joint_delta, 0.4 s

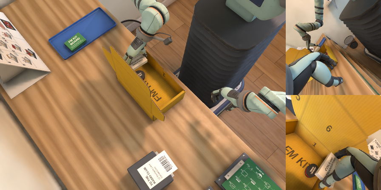R joints 52 31 -43 109 66 -122 106, 508 -96 112, -1 0 -100, 100 -10 0, 73, tips 13 -5 105, 18 81 106, 4 80 105. L joints 28 66 -18 117 123 -88 -25, 399 243 130, 12 0 -99, -2 100 0, 35, tips 13 -15 104, 18 -63 105, 3 -63 105. Torso joints 285. Base. Camera 816 319 979, -25 -31 -92, -76 65 -1

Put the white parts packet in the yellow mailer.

R557393458415466501514485t500511502i500494501m500494500 L500500500501500500500501t500499500i500500500m500500500
